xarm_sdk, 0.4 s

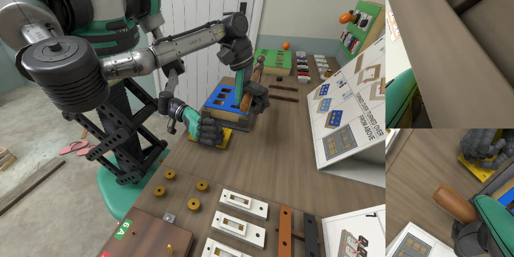R 634 -86 925, 91 3 -42, -42 -2 -91, 0, tips 16 64 96, 21 42 64, 5 40 62, -9 36 61, -19 32 60. L 524 -107 830, 93 34 -13, -35 94 0, 3, tips 17 -34 107, 18 -60 108, 6 -43 74, -10 -40 66, -22 -39 60. Base. Camera 604 -531 1185, -31 72 -62, 92 39 -2
right.set_servo_cartesian([633.7, -86.4, 924.9, -114.9, -0.1, -87.9])
right.set_gripper_position(0)
right.move_thumb(15.5, 64.4, 95.7)
right.move_index(21.3, 41.7, 63.6)
right.move_middle(5.2, 40.5, 62.4)
right.move_ring(-9.4, 36.4, 60.6)
right.move_little(-19.0, 31.6, 60.0)
left.set_servo_cartesian([523.9, -107.2, 830.4, -179.8, 82.7, -159.6])
left.set_gripper_position(23)
left.move_thumb(17.5, -34.3, 106.7)
left.move_index(18.3, -60.2, 108.3)
left.move_middle(6.2, -43.4, 73.9)
left.move_ring(-9.6, -40.3, 66.0)
left.move_little(-21.6, -38.9, 59.8)
base.move(0.0, 0.0, 0.0)

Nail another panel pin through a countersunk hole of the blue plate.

right.set_servo_cartesian([632.8, -86.3, 926.1, -115.4, 1.4, -87.9])
right.move_thumb(21.3, 80.5, 70.3)
right.move_index(21.8, 41.1, 63.5)
right.move_middle(7.0, 36.9, 64.5)
right.move_ring(-10.0, 38.1, 53.1)
right.move_little(-18.0, 31.4, 58.0)
left.set_servo_cartesian([525.3, -107.2, 828.7, -180.6, 82.7, -160.6])
left.set_gripper_position(24)
left.move_thumb(17.5, -34.2, 107.0)
left.move_index(18.2, -60.2, 107.7)
left.move_middle(6.2, -43.6, 74.7)
left.move_little(-21.4, -38.9, 60.0)
base.move(-0.1, 0.0, 0.0)
